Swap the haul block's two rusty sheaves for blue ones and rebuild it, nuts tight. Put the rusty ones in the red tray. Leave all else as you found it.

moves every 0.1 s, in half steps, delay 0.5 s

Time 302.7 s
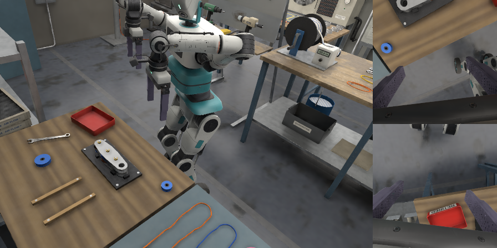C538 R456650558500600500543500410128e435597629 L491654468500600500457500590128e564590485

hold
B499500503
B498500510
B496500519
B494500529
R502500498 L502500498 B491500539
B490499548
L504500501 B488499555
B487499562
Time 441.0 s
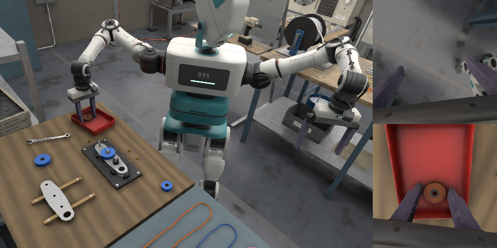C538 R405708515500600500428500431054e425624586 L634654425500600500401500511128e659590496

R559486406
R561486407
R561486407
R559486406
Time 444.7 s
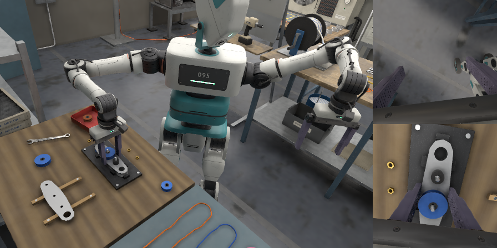C538 R448704446500600500428500431055e404641506 L634654425500600500401500511128e659590496

R500466500
R500456500
R500454498
R493462486
R482472470
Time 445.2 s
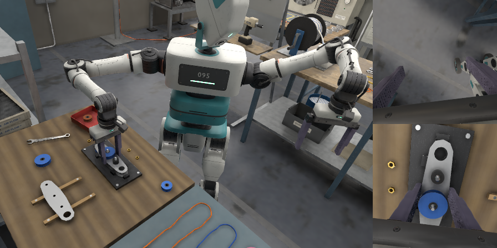C538 R448702446500600500428500431055e404641506 L634654425500600500401500511128e659590496

R470486449
R458498430
R450504416
R447506411
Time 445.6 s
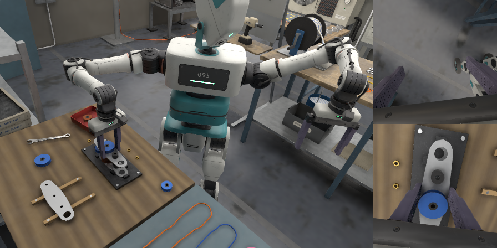C538 R448693444500600500428500431055e404639505 L634654425500600500401500511128e659590496

R446510409e530496445
R447518413e532494445
R461540434
R476562460
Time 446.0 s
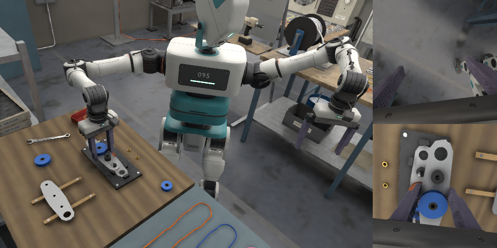C538 R439691430501600500428501431055e408639496 L634654425500600500401500511128e659590496

R488562481
R493552492
R498534498
R500520500
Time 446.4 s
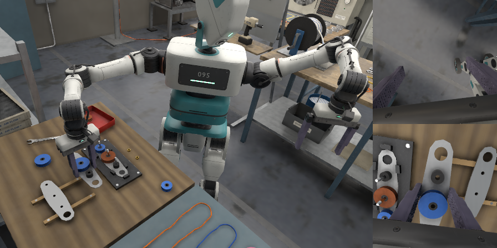C538 R429697413501600501428501431055e414639485 L634655425500600500401500511128e659590496

R502510500
R502506500500500500513
hold
hold
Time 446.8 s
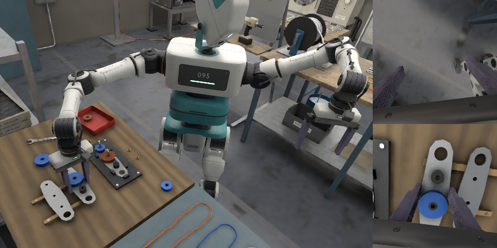C538 R427707410500600500428500431055e416643484 L634654425500600500401500511128e659590496

hold
hold
hold
hold
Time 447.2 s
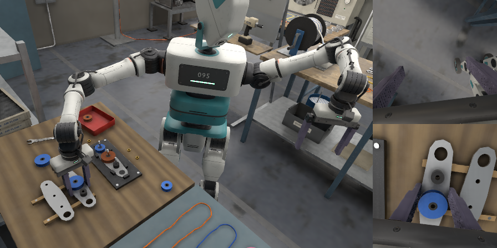C538 R427709410500600500428500431055e416644484 L634654425500600500401500511128e658590496

hold
R498476500
R500454502
R507444516
R515448534502500500505
R524456560
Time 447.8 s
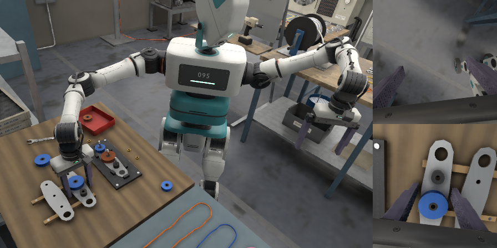C538 R427710410500600500428500431068e416644484 L634654425500600500401500511128e658590496

R532466580500500500500
R538476592
R539484594
R541492595
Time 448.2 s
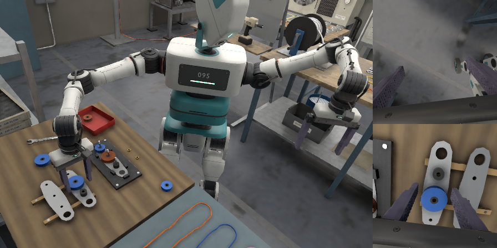C538 R428700412500600500428500431068e414640487 L634654425500600500401500511128e659590496

R539496594
R532498578
R525500556
R514502530
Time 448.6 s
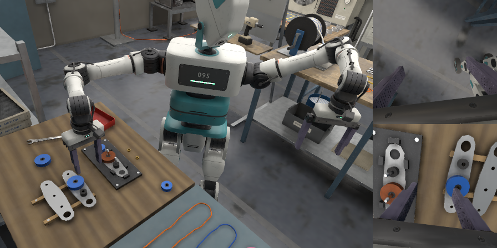C538 R435693430499600499428499430073e406639500 L634654425500600500401500511128e658590496

hold
hold
hold
R500524500
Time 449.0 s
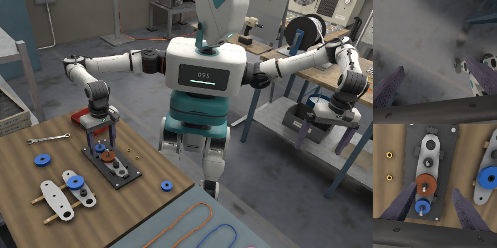C538 R444692449499600499428499431073e403638511 L634654425500600500401500511128e658590496

R500548500
R498558500
R498556500
R500544500
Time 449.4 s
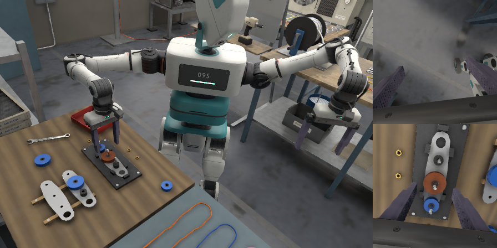C538 R444692450500600500428500430073e402638511 L634654425500600500401500511128e658590496

R500526500500500500460
R500512500500500500460
R500506500500500500460
hold
